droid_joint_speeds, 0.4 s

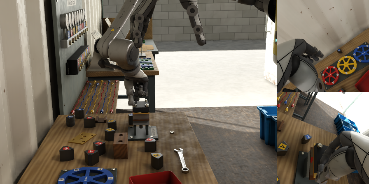R joints 100 32 -126 80 -71 81 -12, 571 -192 976, 1 0 -100, -40 -92 0, 0, tips 18 42 122, 20 62 124, 7 48 70, -11 46 62. L joints 85 102 -67 122 -92 67 -136, 499 343 1265, 0 0 -100, -100 0 0, 104, tips 9 10 133, 25 -112 135, 6 -113 135, -11 -113 131. Torso joints 832. Base. Camera 571 1071 1349, -1 -97 -25, -100 2 -2

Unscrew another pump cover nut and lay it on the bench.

[0.20, 0.15, -0.03, 0.82, -1.31, -0.51, -0.77, 1.00, 0.000, 0.003, -0.002, 0.003, -0.005, -0.005, 0.000, 0.000, -0.003, 0.000, 0.000, -0.003, 0.01, -0.01, 0.00, 0.00, 0.00, 0.01, 0.01, 0.00, 0.000, 0.000, 0.000, 0.000, 0.000, 0.000, 0.000, 0.000, 0.000, 0.000, 0.000, 0.000, -0.002, 0.000, 0.000, 0.000]
